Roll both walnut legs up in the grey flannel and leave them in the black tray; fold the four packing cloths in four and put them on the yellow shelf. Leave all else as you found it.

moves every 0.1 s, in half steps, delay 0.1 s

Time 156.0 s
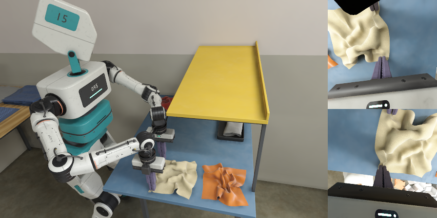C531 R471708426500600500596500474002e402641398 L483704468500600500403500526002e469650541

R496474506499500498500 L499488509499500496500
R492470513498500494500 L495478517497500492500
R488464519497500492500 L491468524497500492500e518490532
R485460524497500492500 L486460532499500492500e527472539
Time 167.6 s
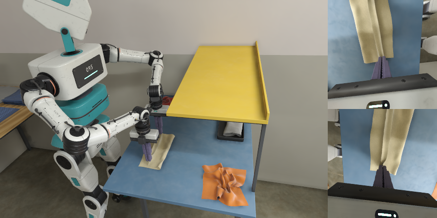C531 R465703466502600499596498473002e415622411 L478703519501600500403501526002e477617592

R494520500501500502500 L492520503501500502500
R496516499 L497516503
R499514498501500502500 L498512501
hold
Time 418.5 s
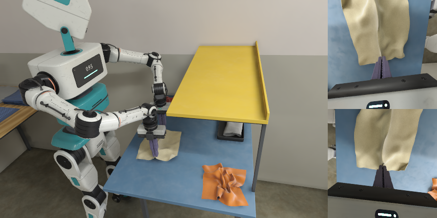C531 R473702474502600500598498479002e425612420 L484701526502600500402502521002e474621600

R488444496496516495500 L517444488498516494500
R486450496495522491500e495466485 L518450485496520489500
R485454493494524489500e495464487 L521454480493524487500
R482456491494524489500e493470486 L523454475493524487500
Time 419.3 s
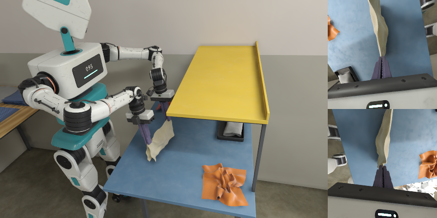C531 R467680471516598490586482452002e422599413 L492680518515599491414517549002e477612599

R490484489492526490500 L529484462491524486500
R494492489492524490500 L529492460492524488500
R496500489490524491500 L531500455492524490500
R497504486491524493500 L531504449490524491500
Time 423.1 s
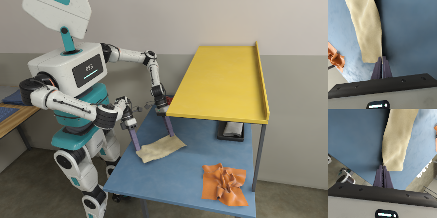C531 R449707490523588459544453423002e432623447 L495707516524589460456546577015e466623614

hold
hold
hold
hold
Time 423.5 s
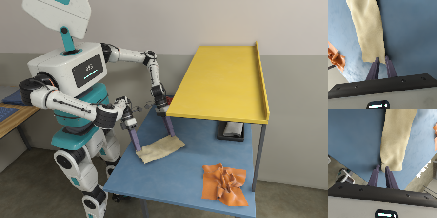C531 R449707489523588458544452424022e432623446 L495707516524588460456547577022e466623614

hold
hold
R499504504
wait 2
L501502502
hold
R499502504502500499500
hold
R499502504 L501500502
hold
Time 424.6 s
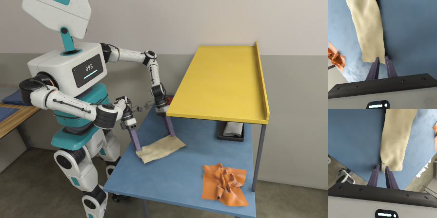C531 R449707490523588459543452423022e432623447 L495707516524588460456547577022e466623614

R499500504
L500498500
hold
R500498500
L501496497
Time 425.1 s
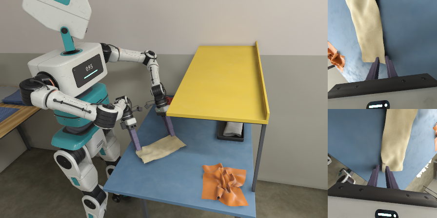C531 R449707490523588459544453423022e432623447 L495707517523589460456546577022e466623614

R502496499
L500498500498502501500
R500496500503500501500 L500496500501502502500
R498494501505500502500 L501494502505500502500
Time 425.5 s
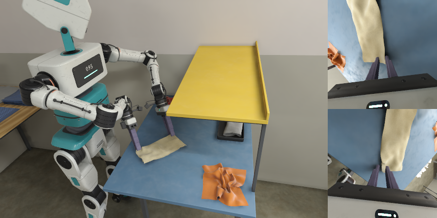C531 R449706490523588459544453423022e432622447 L495706516523588459456547577022e466623614

R498486501508500504500e503482484 L498486501508500504500
R499474503510500505500e502476476 L499474503511500507500
R499464503513498508528 L499464503513498508528
R499466503514496510500 L497464503513496508500
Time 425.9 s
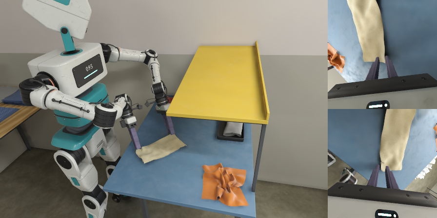C531 R449703491521591464545458421022e433619443 L495703517520591464455541579022e468621612

R504470499513490508500 L494470502512492511500
R509474495511482507500 L494476502508482512500
R518478485511476507500 L494478500507476513500e515484482
R526480476511472507500 L489480500507474513500e512488481
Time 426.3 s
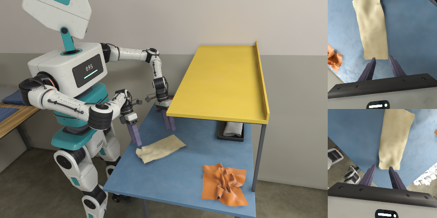C531 R449696490518595475553469421050e431615434 L494696517516595473446531578050e471618608

R531480472513472506500 L487480498507474513500
R534482471513472506500 L484482497507474513500
R538486470511472507500 L484484497507474513500
R538488470511474507500 L482488498507474513500
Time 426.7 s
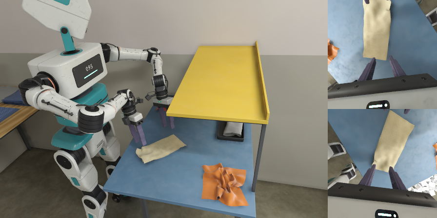C531 R456691485517598488570479432050e427609422 L491691517511597480429522567050e473616604

R536490475510474505506 L482492496506476511506
R532494482510472505500 L482494496506476511500
R528498488508470506500 L483496495503474509500
R526500491504470505500 L485500495498470507500
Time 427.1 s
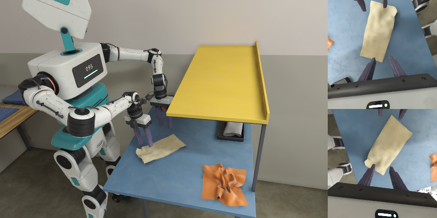C531 R463689480514599497582487445054e422607414 L488689516507599486418513555050e475616600

R523500494501470502500 L485502493495470504500
R524500496499470503500 L487500492495470504500
R524500496499470503500 L486500490495470504500
R524500496501470502500 L485500488494472502500
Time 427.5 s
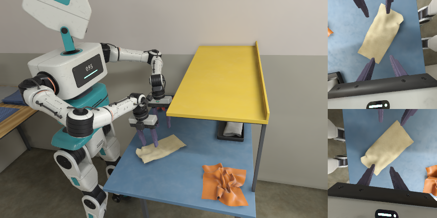C531 R469689478510599503594492467056e422606414 L484689515505599485406510533056e475618599

R522500497501470502500e507492508 L485502488494472502500
R520502497499470503500 L486502490495470504500
R520502497499470503500 L484502491495470504500
R521502499501470504500 L485500488497470503500
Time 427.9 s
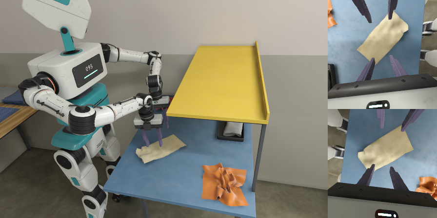C531 R474689477507600505599494489056e424605416 L481689512506598483401508510056e474620599

R521502499501470502500 L485502488497470503500
R520502502499470503500 L485502488495472504500e500506494
R518502504499470503500 L483504489494472502500e500506494
R519504506501470502500 L483504487494470502500
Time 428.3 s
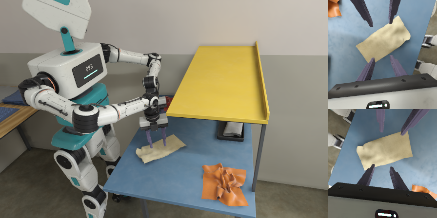C531 R478690477504600506599496509056e426606420 L478690510508598482401506490056e474622598

R517504507501470502500 L483504487495470504500
R515504507499470503500 L485504486495470504500
R516506509499472503500 L485504486497472503500
R515506512501474502500 L485506486497474503500
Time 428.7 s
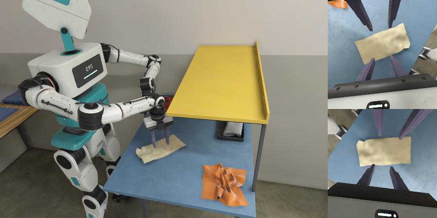C531 R482691478499600506594498535056e428607425 L474690507511597480406503465056e473625596

R512504509501480502500 L488506489497480503500
R507502508501486502500 L491504493496486501500
R504502505500490500500 L494502496498492501500
L497500499500496500500
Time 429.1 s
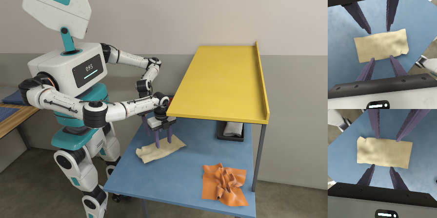C531 R485692481496600506587500549056e431608429 L471692505512597479413500451056e473628593

hold
L500500500
hold
R501504502 L500504500
R501510502 L502512499
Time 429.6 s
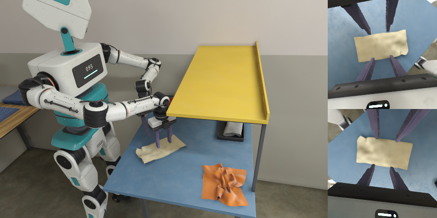C531 R485692481496600506586500551056e431609430 L471692505512597479414500449056e473628593

R499520503498500501500 L501520497
R499528504497498499500 L502528495500498500500
R498534507497498499500e502508512 L502534495501498502500
R498536507497498499500 L502536495501498502500
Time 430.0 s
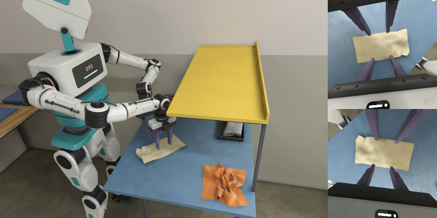C531 R485696481497600505586500551056e431611431 L471696504512597480414500449056e472630592

R498536507497498499500 L502536495500498500500
R498534505 L502534495500498500500
R499526504497500499500 L503528497
R499520504497498499500 L501520497
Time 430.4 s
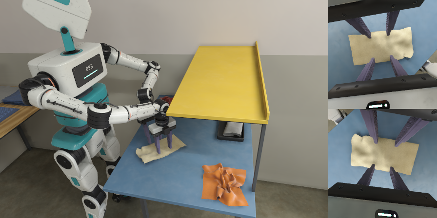C531 R484703483497600504585501552056e431614434 L472703503512597480415500447056e471634591

R499512503 L501512497500498500500
R500504500499500498500
L500500500500500500500
hold
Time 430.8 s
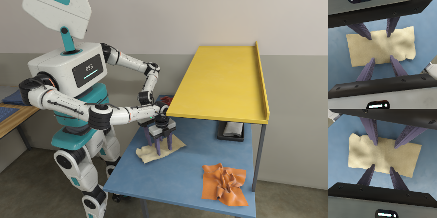C531 R484706483498600502585501553056e431615435 L472706502512597480415500447056e470635590

hold
R500504500 L500504500
R500510500 L499512498
R498516501 L499518498
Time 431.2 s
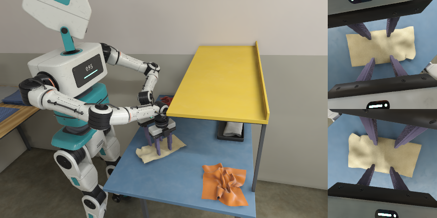C531 R484706483498600502585500553056e431615435 L472706502512597480415500447056e470635590

R498516501 L500516500
R500512500 L499516503
hold
L501512502
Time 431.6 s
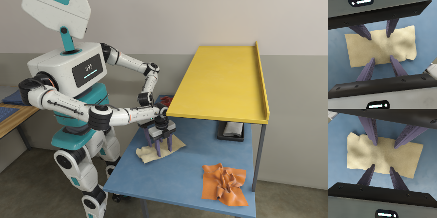C531 R484709483499600502585500553056e431617436 L472708502512597480415500447056e470636590

L501510502
hold
L501508502
R500506500501500502495 L501508502501500502495
hold
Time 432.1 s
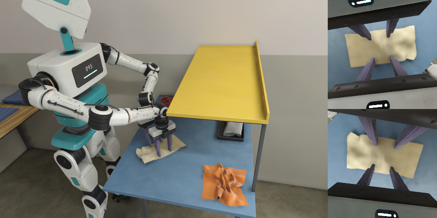C531 R484709483499600502585500553056e431617436 L472708502512597480415500447056e470636590

L501506502500500500495
L498508501500500500497
L498508501500500500490
R497508499
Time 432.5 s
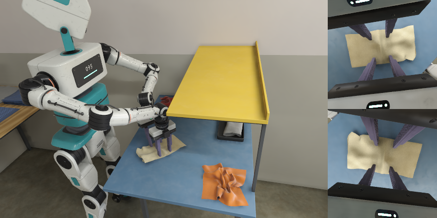C531 R484709484498600502585500553052e431617436 L472708502512597480415500447049e470636590

L501508502501500502509
hold
hold
hold
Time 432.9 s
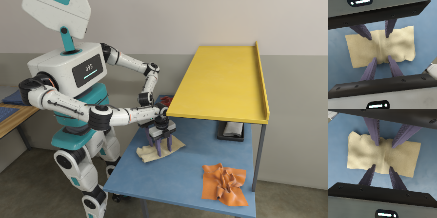C531 R484709484498600502585500553052e431617436 L472708502512597480415500447042e470636590

hold
hold
hold
hold
R497506499
hold
R497508499
hold
hold
hold
L501510504
hold
hold
L501508502
hold
hold
hold
hold
L501510504
hold
hold
L501508502
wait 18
R497510499500500500495 L501510504500500500495
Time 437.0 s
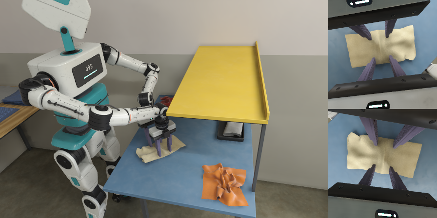C531 R484709484498600502585500553052e431617436 L472708502512597480415500447051e470636590

R497508499 L501508504
hold
hold
R500508500501500502497 L501510502
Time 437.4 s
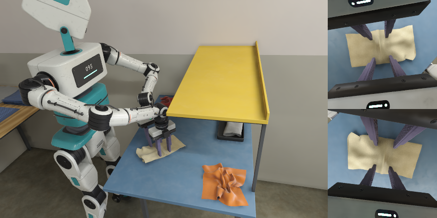C531 R484709483499600502585500553047e431617436 L472708502512597480415500447051e469636590

hold
R498508501500500500497 L501510502503500501495
hold
L499508503
